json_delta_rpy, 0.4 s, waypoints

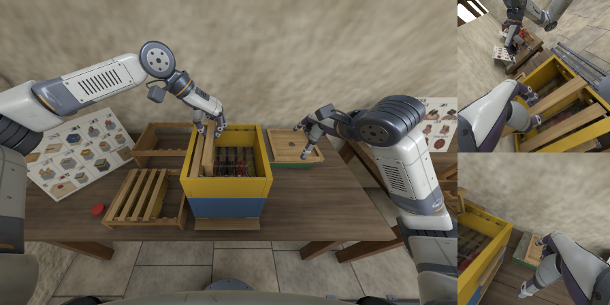R 498 -227 358, 16 25 -95, 99 -6 15, 71, tips 15 -12 123, 15 103 124, 6 43 74, -10 40 66, -22 39 60. L 506 57 384, 3 2 -100, -1 100 2, 19, tips 15 -29 124, 24 -63 125, 6 -63 125, -10 -42 56, -22 -42 51. Base. Head 0 46. Camera 131 0 683, 70 0 -72, 0 -100 0

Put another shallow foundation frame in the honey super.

{"right": {"position": {"x": 0.0, "y": 0.9, "z": -0.5}, "thumb": {"thumb_x": 0.5, "thumb_y": 0.9, "thumb_z": 0.1}, "index": {"index_x": -0.2, "index_y": 2.1, "index_z": -0.3}, "middle": {"middle_x": 0.1, "middle_y": 0.1, "middle_z": 0.9}, "ring": {"ring_x": 0.0, "ring_y": 0.0, "ring_z": 0.1}, "little": {"little_x": 0.2, "little_y": 0.0, "little_z": 0.0}}, "left": {"position": {"x": 0.0, "y": 4.0, "z": -50.0}, "rotation": {"roll": -0.4, "pitch": 0.8, "yaw": -0.2}, "grip": 0.05, "thumb": {"thumb_x": 1.3, "thumb_y": -16.2, "thumb_z": -4.9}, "index": {"index_x": -1.5, "index_y": 7.8, "index_z": -2.3}, "middle": {"middle_x": -0.1, "middle_y": 8.0, "middle_z": -3.2}, "ring": {"ring_x": -0.4, "ring_y": 0.5, "ring_z": 0.5}, "little": {"little_x": 0.4, "little_y": 0.0, "little_z": -0.1}}, "base": {"forward": 0.0, "left": -0.1, "turn_left": 0.0}}
